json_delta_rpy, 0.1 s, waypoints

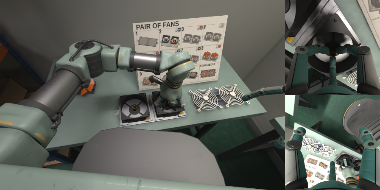R 297 -356 195, 0 0 -100, -24 97 0, 142, tips 0 -82 147, 71 41 147, -71 41 147. L 426 -80 18, 2 1 -100, 100 3 2, 20, tips 0 19 132, 16 -9 132, -15 -8 132. Base. Camera 97 3 543, 57 5 -82, 8 -100 0

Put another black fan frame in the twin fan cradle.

{"right": {"position": {"x": 0.1, "y": -0.1, "z": -0.1}, "rotation": {"roll": -0.3, "pitch": -0.1, "yaw": 0.0}}, "left": {"position": {"x": 0.0, "y": 0.0, "z": 9.1}, "rotation": {"roll": -0.5, "pitch": -0.6, "yaw": 0.0}, "thumb": {"thumb_x": 0.0, "thumb_y": 0.2, "thumb_z": 0.0}, "index": {"index_x": -0.5, "index_y": 0.7, "index_z": -0.1}, "middle": {"middle_x": 0.1, "middle_y": 0.4, "middle_z": 0.1}}}
